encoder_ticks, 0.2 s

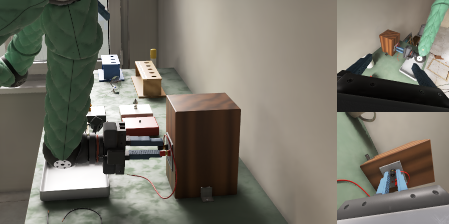R joints 127 14 -144 134 13 -94 -117, 707 -53 90, 100 0 -5, 5 -14 99, 19. L joints 56 64 -15 135 -81 69 -2, 565 236 335, 50 -73 -46, -86 -46 -21, 110. Torso joints 461. Base. Camera 549 -1154 537, 16 94 -31, 99 -16 0
3497,2206,409,3576,2201,976,716,19,2688,2772,1874,3588,1127,2832,2028,110,461,0,0,2048

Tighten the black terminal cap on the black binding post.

3498,2204,411,3576,2203,976,715,0,2685,2774,1877,3588,1129,2831,2027,110,461,0,0,2048
